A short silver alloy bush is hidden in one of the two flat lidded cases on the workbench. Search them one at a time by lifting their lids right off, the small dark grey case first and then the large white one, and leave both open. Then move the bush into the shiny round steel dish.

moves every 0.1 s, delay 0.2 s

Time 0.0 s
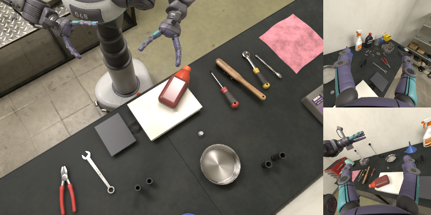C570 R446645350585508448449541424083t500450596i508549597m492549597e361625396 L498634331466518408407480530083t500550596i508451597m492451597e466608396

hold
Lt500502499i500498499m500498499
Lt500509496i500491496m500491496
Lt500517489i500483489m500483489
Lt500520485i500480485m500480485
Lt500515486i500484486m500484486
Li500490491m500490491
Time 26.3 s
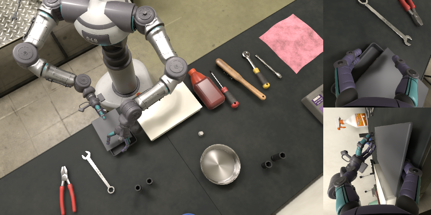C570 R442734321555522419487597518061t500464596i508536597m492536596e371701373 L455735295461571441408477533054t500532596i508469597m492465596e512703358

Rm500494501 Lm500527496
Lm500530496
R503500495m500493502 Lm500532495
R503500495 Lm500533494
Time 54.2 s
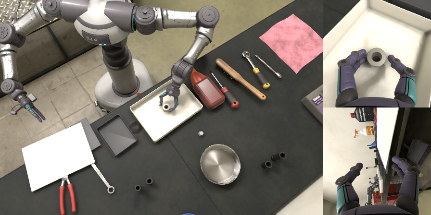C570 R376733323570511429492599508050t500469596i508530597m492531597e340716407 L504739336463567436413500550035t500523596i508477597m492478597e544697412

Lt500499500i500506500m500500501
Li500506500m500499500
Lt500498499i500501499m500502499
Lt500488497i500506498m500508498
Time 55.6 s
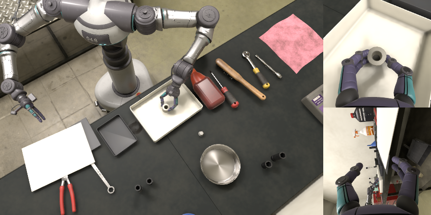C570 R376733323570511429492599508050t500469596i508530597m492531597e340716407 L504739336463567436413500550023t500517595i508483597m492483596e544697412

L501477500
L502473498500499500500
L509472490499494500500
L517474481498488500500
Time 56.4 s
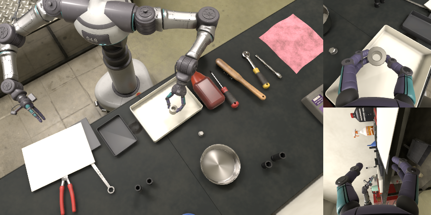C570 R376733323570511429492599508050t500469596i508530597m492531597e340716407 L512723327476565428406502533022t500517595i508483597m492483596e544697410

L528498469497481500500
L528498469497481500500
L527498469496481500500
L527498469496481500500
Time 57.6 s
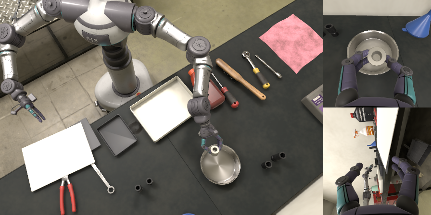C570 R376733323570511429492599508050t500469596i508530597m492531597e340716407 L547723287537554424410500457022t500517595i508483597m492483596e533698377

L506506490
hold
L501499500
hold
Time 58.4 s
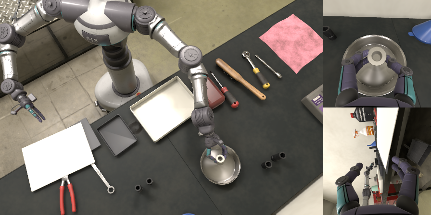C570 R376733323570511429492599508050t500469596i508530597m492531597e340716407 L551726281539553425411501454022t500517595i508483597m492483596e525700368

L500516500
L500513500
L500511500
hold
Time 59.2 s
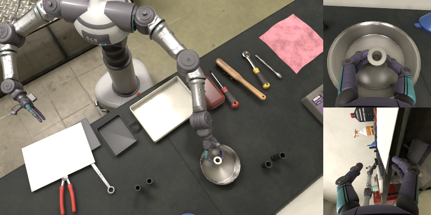C570 R376733323570511429492599508050t500469596i508530597m492531597e340716407 L551736281539553425411501454022t500517595i508483597m492483596e523704367

Lt500484494i500515495m500513496
Lt500495499i500505499m500505499
Lt500501500i500499500m500499500
hold
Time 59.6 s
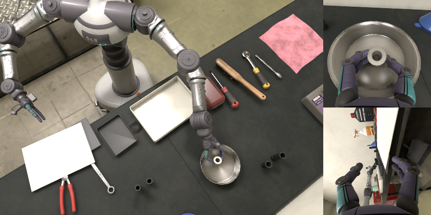C570 R376733323570511429492599508050t500469596i508530597m492531597e340716407 L551736281539553425411501454023t500517596i508483597m492483596e524704367

Li500499500m500499500
L500500500t500500499i500499500m500499500
Lt500502500i500497500m500497500
Lt500507500i500493500m500493500
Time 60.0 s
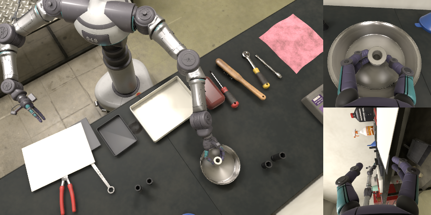C570 R376733323570511429492599508050t500469596i508530597m492531597e340716407 L551736281539553425411501454026t500519596i508481597m492481596e524704367

Lt500510500i500490499m500490500
Lt500509500i500492500
hold
hold
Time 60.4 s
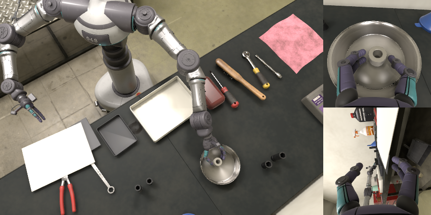C570 R376733323570511429492599508050t500469596i508530597m492531597e340716407 L551736281539553425411501454041t500526596i508474597m492474597e524704367

hold
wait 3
L499489502t500503500i500497500m500497500
L498478504t500507500i500493500m500493500
L498471507500500501500t500510500i500490500m500490500
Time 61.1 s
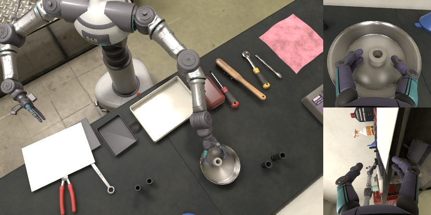C570 R376733323570511429492599508050t500469596i508530597m492531597e340716407 L551736281539553425411501454048t500530596i508471597m492471596e524704367

L497470511501500501500t500511500i500488500m500489500
L497474524504499502500t500511500i500488500m500488500
L497481538507498504500t500511500i500488499m500488500
L497489547509498505500t500511498i500489497m500488498
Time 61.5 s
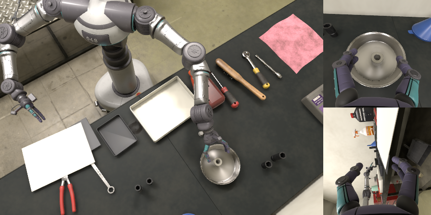C570 R376733323570511429492599508050t500469596i508530597m492531597e340716407 L550724285539554426411500454070t500541596i508460597m492460597e528699371

L496495550509498505500t500511495i500489495m500489495
L496498551509498506500t500509495i500491495m500492495
L496498552510498506500
L496498551510498506500
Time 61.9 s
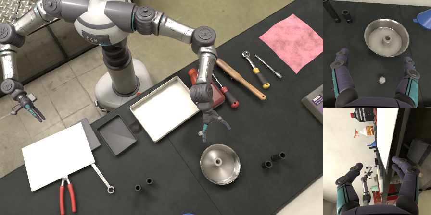C570 R376733323570511429492599508050t500469596i508530597m492531597e340716407 L548720305537566434413500451083t500554593i508446594m492446594e538696386

L496499551510498505500
Re500500500 L497499551509498505500e505500537
L497498550509498506500
L497498549510498506500
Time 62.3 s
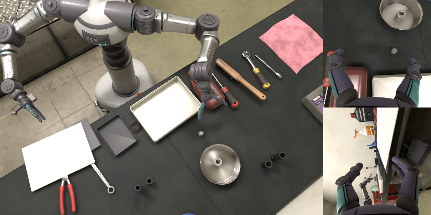C570 R376733323570511429492599508050t500469596i508530597m492531597e340716407 L547720327533577445415500448083t500559591i508442592m492442592e543697402

L497498546509499505500
L497499540508499504500
L498499532506499504500
L499499526505499503500
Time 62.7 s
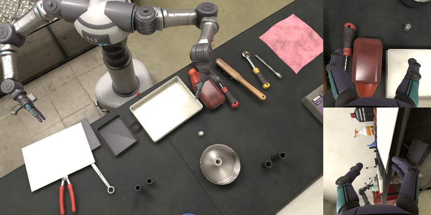C570 R376733323570511429492599508050t500469596i508530597m492531597e340716407 L545719348528586457416500446083t500559591i508442591m492442591e543698417

L499499521504499502500
L499499512
L499500504501500501500
hold
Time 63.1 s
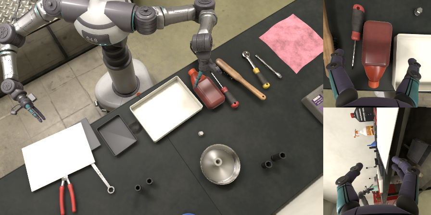C570 R376733323570511429492599508050t500469596i508530597m492531597e340716407 L544719359525590463417501445083t500559591i508442591m492442591e542699426

hold
L500511501
L500522501
L499527501e498499509
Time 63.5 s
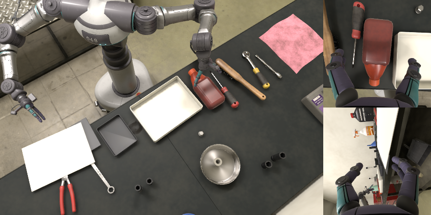C570 R376733323570511429492599508050t500469596i508530597m492531597e340716407 L544720359524590464417500445083t500559591i508442591m492442591e542699426

L499526501
L500522500
L500516500
L500509500
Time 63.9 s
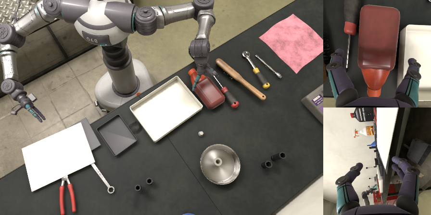C570 R376733323570511429492599508050t500469596i508530597m492531597e340716407 L544731359524590464417500445083t500559591i508442591m492442591e541700429

L500503500
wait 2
Lt500498501i500501501m500501501
Lt500495503i500505503m500504503
hold
Lt500496503i500505503m500505503
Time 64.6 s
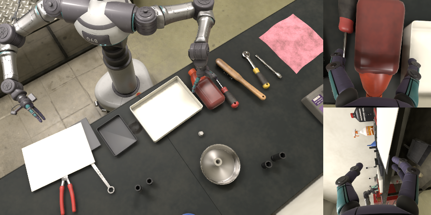C570 R376733323570511429492599508050t500469596i508530597m492531597e340716407 L544734359524590464417500445083t500558591i508442592m492442592e541700430

Lt500496503i500505503m500506504
Lm500506502
Lt500495502i500505502m500507502
Lt500495501i500505501m500507501
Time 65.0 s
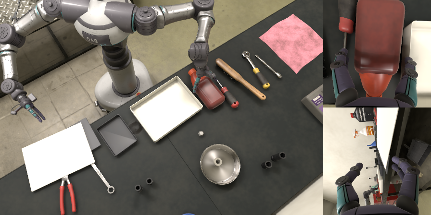C570 R376733323570511429492599508050t500469596i508530597m492531597e340716407 L544734359524590464417500445083t500554594i508447595m492447595e541700430

Li500505500m500505500
Lt500502499i500505500m500499500
Lm500499500
Lt500482504i500512503m500514503
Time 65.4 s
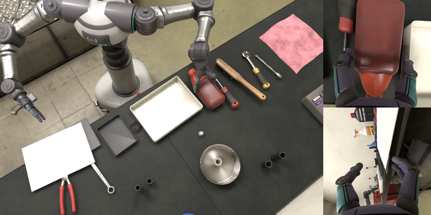C570 R376733323570511429492599508050t500469596i508530597m492531597e340716407 L544734359524590464417500445083t500549596i508454597m492454596e541700430

Lt500463503i500526503m500529502
Lt500451497i500537500m500538499
Li500538499
Lt500454495i500538498m500537498
Lt500455494
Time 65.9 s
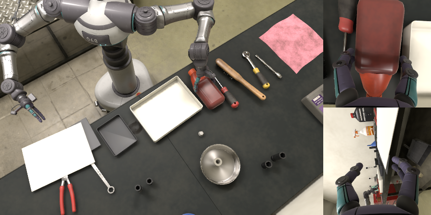C570 R376733323570511429492599508050t500469596i508530597m492531597e340716407 L544734359524590464417500445077t500545597i508457597m492456597e541700430

Lm500538497
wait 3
L500493501
L500485501
L500477500
L499472500
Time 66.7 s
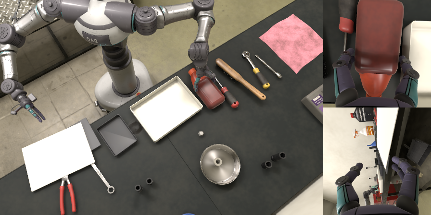C570 R376733323570511429492599508050t500469596i508530597m492531597e340716407 L544733359524590464417501445077t500544596i508457597m492456597e541700430

L495471499500505500500
L491473499501510500500
L488483498501514500500
L485493498502517500500
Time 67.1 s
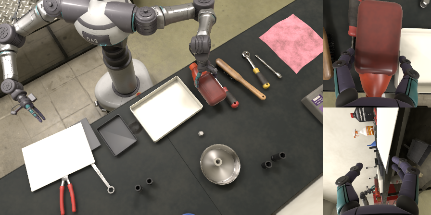C570 R376733323570511429492599508050t500469596i508530597m492531597e340716407 L543723359523590463415500447076t500544596i508457597m492456597e541699428

L484498498502519500500
L484499498502519500500
L485499498501519500500
L485499498501518500500
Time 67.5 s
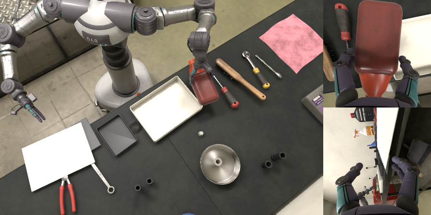C570 R376733323570511429492599508050t500469596i508530597m492531597e340716407 L537718358514591461405501469076t500544596i508457597m492456597e542699426

L484499498502518500500
L484499498502519500500
L484498498502519500500
L484498498502518500500t500457495i500539497m500539497
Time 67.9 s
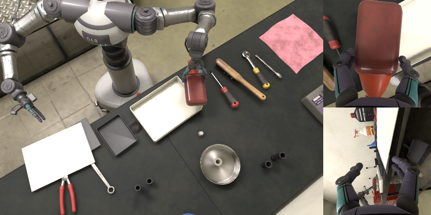C570 R376733323570511429492599508050t500469596i508530597m492531597e340716407 L531718357503592461400502496076t500544596i508457597m492456597e542700424

L484499498502518500500e501497491
L485499497501518500500e501496492
L485498497501519500500
L485500498502518500500
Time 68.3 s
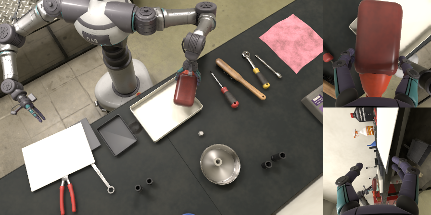C570 R376733323570511429492599508050t500469596i508530597m492531597e340716407 L524718356493593465403501523076t500544596i508457597m492456597e543699420

L486504498503516499500
L489510499505512498500
L494514499505507498500
L498516499505503497500
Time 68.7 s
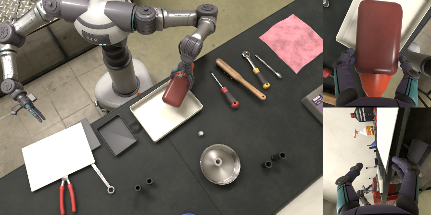C570 R376733323570511429492599508050t500469596i508530597m492531597e340716407 L517719355485594471412501548076t500544596i508457597m492456597e543698416

L499514500504501497500
L500509501503500498500
L500504501
hold
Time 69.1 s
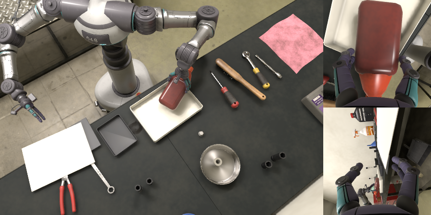C570 R376733323570511429492599508050t500469596i508530597m492531597e340716407 L515726355487597479416500554076t500544596i508457597m492457597e543698413

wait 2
L500500500t500477502i500520502m500521502
Lt500499500i500500501m500500501
Lt500501500i500499500m500499500
hold
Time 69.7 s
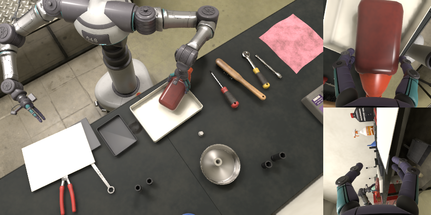C570 R376733323570511429492599508050t500469596i508530597m492531597e340716407 L515727355488597480416500554078t500546596i508456597m492456597e544698413

Lt500499501i500501501m500501501
Lt500499501i500500501m500500501
Lt500503501i500496500m500497500
Lt500507498i500492497m500492497
Lt500510495i500490494m500488494
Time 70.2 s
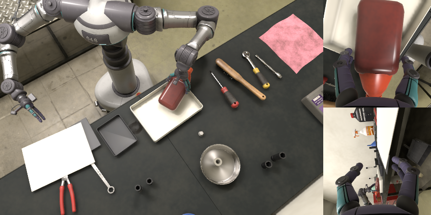C570 R376733323570511429492599508050t500469596i508530597m492531597e340716407 L515727355488597480416500554083t500549596i508453597m492452597e544698413

Lt500509494i500490494m500489494
Lt500505496i500494496m500495496
hold
hold
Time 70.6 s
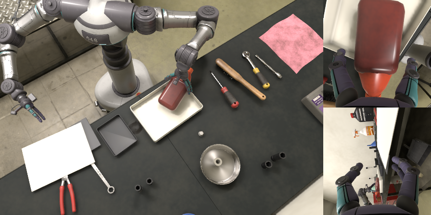C570 R376733323570511429492599508050t500469596i508530597m492531597e340716407 L515727355488597480416500554083t500559591i508443592m492441592e544698413

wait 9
L500496500
L500490500
L500485500
L500481500
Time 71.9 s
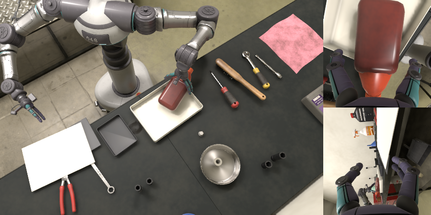C570 R376733323570511429492599508050t500469596i508530597m492531597e340716407 L515727355488597480416500554083t500560590i508441591m492441591e544698413

L501477499498498501500
L502476498494496503500
L503478496490495505500
L505483495488494506500
